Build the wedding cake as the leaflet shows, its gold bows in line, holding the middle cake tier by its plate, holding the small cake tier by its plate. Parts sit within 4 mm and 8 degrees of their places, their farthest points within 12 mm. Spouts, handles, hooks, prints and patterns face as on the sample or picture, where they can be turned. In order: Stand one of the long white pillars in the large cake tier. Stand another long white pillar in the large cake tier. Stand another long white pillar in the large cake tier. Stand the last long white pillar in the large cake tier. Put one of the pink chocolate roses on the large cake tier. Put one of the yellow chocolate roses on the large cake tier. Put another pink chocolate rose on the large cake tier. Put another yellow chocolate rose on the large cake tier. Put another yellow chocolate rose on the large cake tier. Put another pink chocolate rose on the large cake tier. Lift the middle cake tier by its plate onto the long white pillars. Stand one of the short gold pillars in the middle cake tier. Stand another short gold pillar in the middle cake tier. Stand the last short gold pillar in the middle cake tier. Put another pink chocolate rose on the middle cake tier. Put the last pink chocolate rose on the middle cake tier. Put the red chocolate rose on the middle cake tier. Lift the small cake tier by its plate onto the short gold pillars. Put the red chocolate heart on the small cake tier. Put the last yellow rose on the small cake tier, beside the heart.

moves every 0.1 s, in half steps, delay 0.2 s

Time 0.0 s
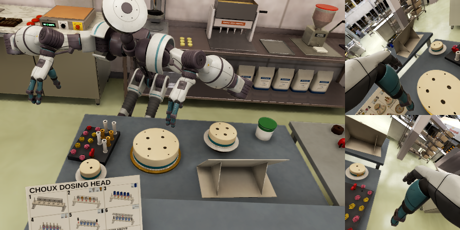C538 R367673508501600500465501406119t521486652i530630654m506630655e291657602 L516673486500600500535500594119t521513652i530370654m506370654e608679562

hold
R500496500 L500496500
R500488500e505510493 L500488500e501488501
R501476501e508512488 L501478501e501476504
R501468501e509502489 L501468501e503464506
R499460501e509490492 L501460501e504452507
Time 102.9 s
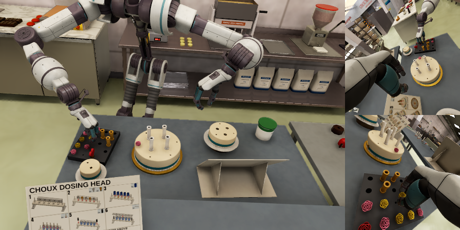C538 R413733503501600500576500435017t522538653i530576655m505575655e314648595 L549660492500600500591500541028t521466653i530418655m506418655e618633597

R577484433e566504433
R581482440t500510497i500495498m501496498e568504436
R586482449499504501500t500511497i500494498m501495498e571504441
R591484458e572504446
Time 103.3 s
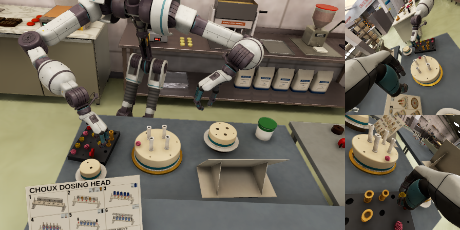C538 R429728489501600501574500433017t522538653i530576655m505575655e327648580 L549661492500600501591500541028t521466653i530418655m506418655e618633597

R594484464e572502448
R598486471497502500500e572504451
R599484475499504499500e573502456
R600482482499504499500
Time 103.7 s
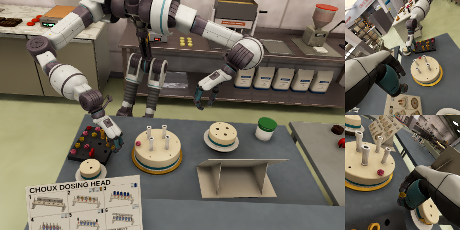C538 R448725479500600501573501432016t522538653i530575654m506575655e343648567 L549661492500600501591500541028t521466653i530418655m506418655e618633597

R600482485t500509498i499495499
R601486490499502501500t501510497
R602484491499504501500t501509498e580496466
R589486495t501510497e569494472
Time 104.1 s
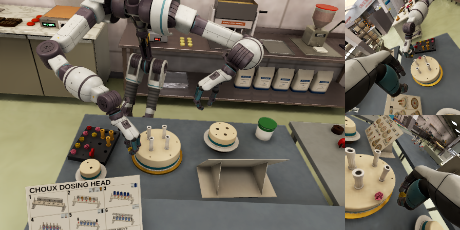C538 R470721475501600501572500430017t522538653i530575654m506575655e360649559 L549661492500600501591500541028t521466653i530418655m506418655e618633597

R571488498t500511497i500494498e556496482
R544492501t500510497i500495498
Rt500507499i500496499m500496499
R500502500
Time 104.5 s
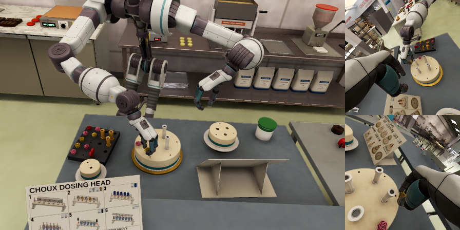C538 R489718473500600501570501429017t522538653i530575655m506575655e375648553 L549661492500600501591500541028t521466653i530418655m506418655e618633597

Rt500508498
hold
R501508499
R501524499
